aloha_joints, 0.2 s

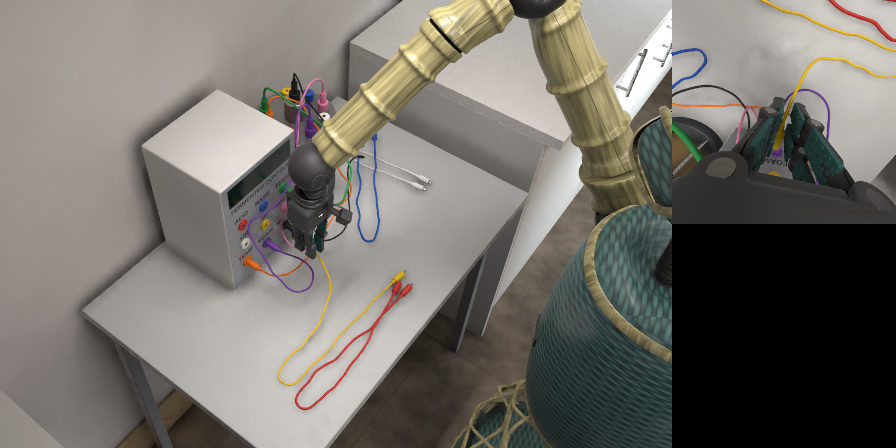R joints 148 8 27 110 -31 -46 63, 675 -54 136, 4 -2 -100, 37 93 0, 12. Torso joints 460. Base. Camera 357 805 1283, 19 -62 -76, -95 -31 2
[2.589, 0.138, 0.473, 1.925, -0.539, -0.806, 1.107, 0.11, 0.460, 0.000, 0.000, 0.000]

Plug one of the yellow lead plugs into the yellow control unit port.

[2.548, 0.156, 0.476, 1.860, -0.563, -0.832, 1.040, 0.00, 0.461, 0.000, 0.000, 0.000]
